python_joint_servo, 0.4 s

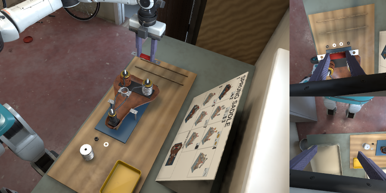R joints 130 14 -91 94 -51 96 -98, 342 -6 389, 0 0 -100, 0 100 0, 128. L joints 62 92 -55 73 90 -97 -98, 338 661 193, 0 -1 -100, 98 18 0, 49. Torso joints 384. Base. Camera 746 100 870, -34 47 -81, 79 61 2
right.servo_j([2.267, 0.250, -1.582, 1.645, -0.884, 1.674, -1.714])
right.gripper.move(0.128)
left.servo_j([1.088, 1.605, -0.965, 1.282, 1.563, -1.695, -1.704])
left.gripper.move(0.049)
torso.move(0.384)
base.move(0.000, 0.000, 0.000)

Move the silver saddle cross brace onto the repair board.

left.servo_j([0.925, 1.561, -1.105, 1.128, 1.644, -1.405, -1.818])
left.gripper.move(0.040)
